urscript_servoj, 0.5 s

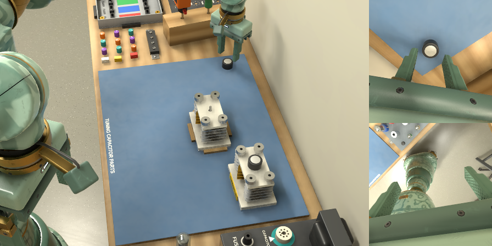R joints 137 47 -102 106 -101 127 -166, 385 -220 1308, 0 0 -100, 0 -100 0, 110. L joints 58 63 -63 46 110 -90 -107, 437 629 919, -1 -1 -100, -91 41 0, 43. Torso joints 408. Base. Camera 663 -512 1864, -20 65 -73, 95 30 0
servoj([2.3888, 0.8127, -1.7753, 1.8433, -1.7674, 2.2112, -2.8890]) # right
rq_move(0) # right
servoj([1.0207, 1.1007, -1.1016, 0.8004, 1.9131, -1.5779, -1.8750]) # left
rq_move(155) # left
set_torso([0.408])
set_base([0.000, 0.000, 0.0000])

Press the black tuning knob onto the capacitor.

servoj([2.3891, 0.8134, -1.7751, 1.8442, -1.7673, 2.2115, -2.8888]) # right
servoj([0.9756, 1.0512, -1.0937, 0.7300, 1.8845, -1.4955, -1.9383]) # left
